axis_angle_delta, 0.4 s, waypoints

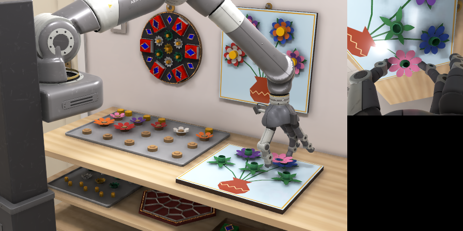R 625 -357 889, 2 -7 -100, 98 -18 3, 69, tips 0 -48 176, 30 114 165, 0 45 178, -30 114 166. Base. Camera -680 -1134 1527, 69 65 -32, 69 -72 1

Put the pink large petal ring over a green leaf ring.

position: 0.1 -2.1 -2.0; rotation: -0.16 0.05 0.99 2.1; gripper: 5.4; thumb: 0.0 0.2 0.0; index: 0.0 0.1 -0.1; middle: 0.0 -0.3 0.0; ring: 0.0 0.6 -0.4
base: 0.0 0.0 0.0
